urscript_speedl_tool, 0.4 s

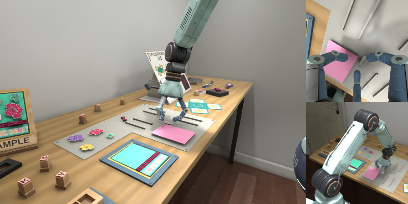R 57 283 661, -14 97 -19, 57 24 79, 48, tips 0 -32 133, 28 16 132, -27 16 133. Base. Camera 308, 1 31 95, 100 -2 0

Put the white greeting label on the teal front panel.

speedl(in_tool([-0.002, 0.012, 0.050, 0.00, 0.00, -0.03]), a=5)
rq_move(168)
set_thumb([0.000, 0.000, 0.000])
set_index([0.000, 0.000, 0.000])
set_middle([0.000, 0.000, 0.000])
set_base([0.000, 0.000, 0.000])
